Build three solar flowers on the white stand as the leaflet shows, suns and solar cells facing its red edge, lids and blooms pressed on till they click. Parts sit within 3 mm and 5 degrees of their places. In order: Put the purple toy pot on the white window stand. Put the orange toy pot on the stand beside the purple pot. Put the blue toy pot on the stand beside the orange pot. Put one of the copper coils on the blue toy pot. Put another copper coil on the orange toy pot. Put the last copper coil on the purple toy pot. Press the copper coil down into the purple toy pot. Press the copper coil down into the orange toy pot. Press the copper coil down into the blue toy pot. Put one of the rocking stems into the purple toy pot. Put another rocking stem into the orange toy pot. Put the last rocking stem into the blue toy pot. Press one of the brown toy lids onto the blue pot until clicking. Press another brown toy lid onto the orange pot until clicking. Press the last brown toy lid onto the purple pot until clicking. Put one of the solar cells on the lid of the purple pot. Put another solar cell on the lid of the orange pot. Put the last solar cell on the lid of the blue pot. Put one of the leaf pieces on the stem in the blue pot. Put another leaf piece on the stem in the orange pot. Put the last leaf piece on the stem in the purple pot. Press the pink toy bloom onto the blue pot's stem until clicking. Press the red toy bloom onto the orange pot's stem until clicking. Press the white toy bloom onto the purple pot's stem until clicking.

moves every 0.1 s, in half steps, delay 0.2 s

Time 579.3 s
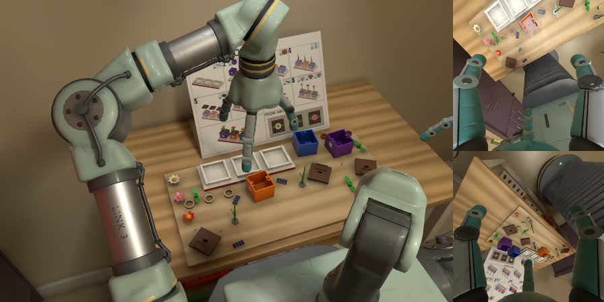C547 R627658396473596496423476441142t500418647i571541647m429541647e674632343 L513629384500600500595500530142t500582647i571459647m429459647e453589352

R447538525508456509500e482550560
R442532526510454509500e476540563 Le505500503
R438524527511452506500e471530566
R434516527513450504500e467516568 Le503498506
R434510527512450500500e463506569 Le505498503
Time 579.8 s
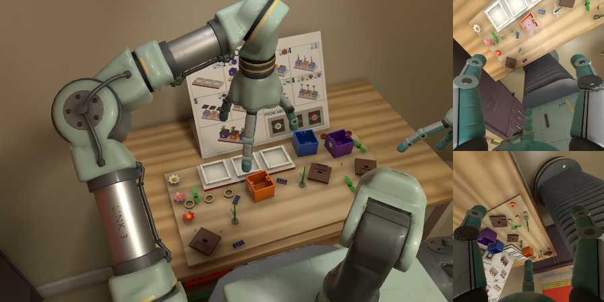C547 R618667401468594491445474421142t500418647i571541647m429541647e671641352 L513629384500600500595500530142t500582647i571459647m429459647e453588352

R435506525514452498500e461496567 Le506500501
R439498524513452494500e460486564 Le508500499
R443492522515454491500e459476558
R447488521514456489500e460470553
R452484518514458489500e460468549
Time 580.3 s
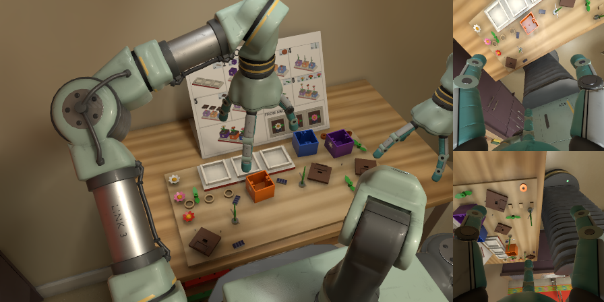C547 R603670408473595488482483403142t500418647i571541647m429541647e662641369 L513629384500600500595500530142t500582647i571459647m429459647e453588352

R458482517514462487500e461458543
R466480516514464485500e465454534
R472480515514468485500e467456530
R476478512512472486500e468458526
R479478510512476486500e471460521
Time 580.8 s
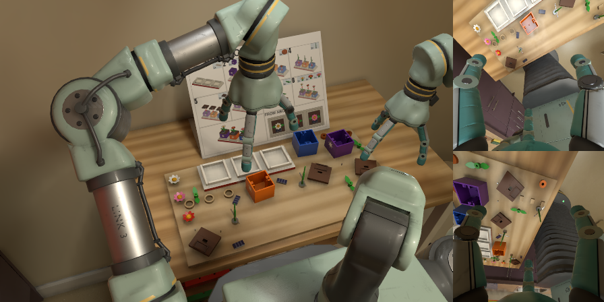C547 R595667413484598491508492401142t500418647i571541647m429541647e656634377 L513629384500600500595500530142t500582647i571459647m429459647e453588351

R485478509510478488500e476460514
R489480506510482488500e480468512
R492484503507484491500e481470509
R494486503507488491500e485476507
R494488501505492493500e487480506
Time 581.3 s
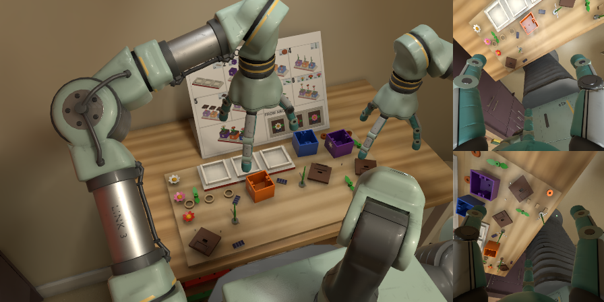C547 R591663416495600497526498404142t500418647i571541647m429541647e650625381 L513629384500600500595500530142t500582647i571459647m429459647e453588351

R496490501503496495500
hold
hold
hold
hold
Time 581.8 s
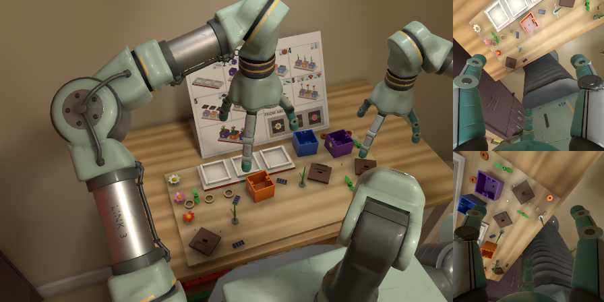C547 R591662417500600500532500405142t500418647i571541647m429541647e648621382 L513629384500600500595500530142t500582647i571459647m429459647e453588351

hold
R497496494
R497494494
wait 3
R498498498t500501500i499500500m501500500 L495498497t500499500i499501500m501500500
R493506509t500509500i492496500m508496500 L485504494t500491500i492505500m508505500
R490518524t500512500i490494500m510494500 L466512492t500488500i490506500m510506500
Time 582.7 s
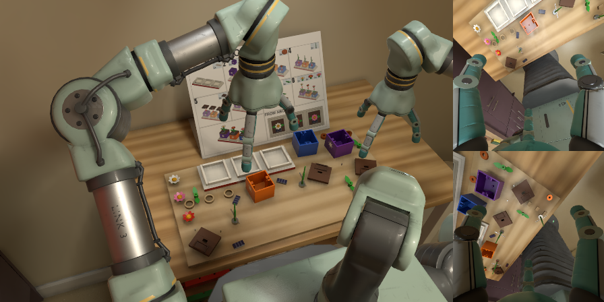C547 R590661417500600500532500405142t500418647i571541647m429541647e648621382 L513629384500600500595500530142t500582647i571459647m429459647e453588351

R480538550t500511500i491494500m509494500 L437526486500498500500t500489500i490505500m510506500
R474556571t500508499i491495499m509495499 L410538483500496500500t500492500i490505500m509505500
R466570589t500506500i491495500m509495500 L389548480t500494500i490505500m510506500
R463574595502498500500t500505500i491495500m509495500 L381552480500496500500t500495500i490506500m510506500e396552463
R465574595t500506500i490494500m510494500 L379554478500496500500t500495500i491506500m510505500
